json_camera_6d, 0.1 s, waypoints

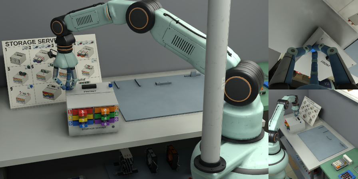R -272 -13 1467, -2 91 42, 92 -14 35, 9, tips 0 -12 146, 11 3 146, -9 11 146. Base. Camera 763, 2 -90 -43
{"arm": {"position": [-0.272, -0.013, 1.467], "rotation": [-0.381, -0.394, 0.836, 0.924, -0.140, 0.355], "gripper": 0.009, "thumb": [0.000, -0.012, 0.146], "index": [0.011, 0.003, 0.146], "middle": [-0.009, 0.011, 0.146]}, "base": [0.000, 0.000, 0.000]}

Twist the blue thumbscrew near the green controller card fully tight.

{"arm": {"position": [-0.272, -0.014, 1.467], "rotation": [-0.332, -0.401, 0.854, 0.943, -0.119, 0.311], "gripper": 0.017, "thumb": [0.000, 0.010, 0.132], "index": [-0.019, -0.006, 0.124], "middle": [0.014, -0.013, 0.124]}, "base": [0.000, 0.000, -0.001]}
